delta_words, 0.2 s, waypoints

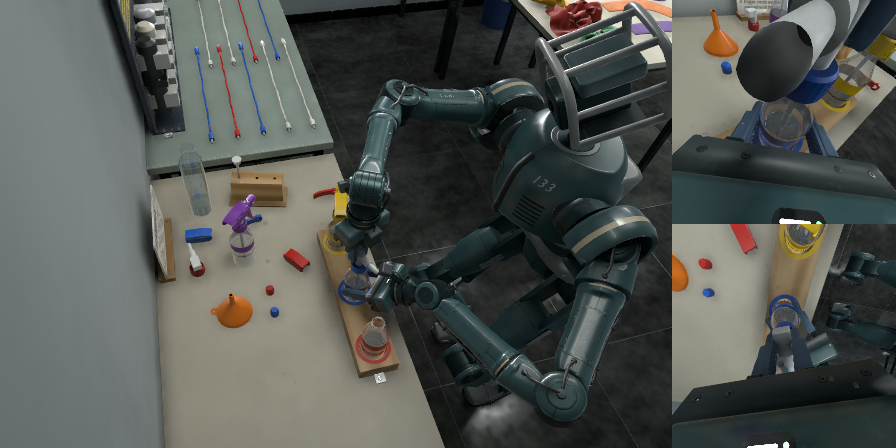R 87 901 650, -1 100 1, 77 0 64, 20. L 86 1012 649, -76 48 44, 50 -1 87, 56. Base. Camera 1087, 3 78 63, 100 -4 0

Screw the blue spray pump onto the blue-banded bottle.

R right 2 down 3 cw 29 close 20 L away 2 tipnear 1 close 6 B500500500
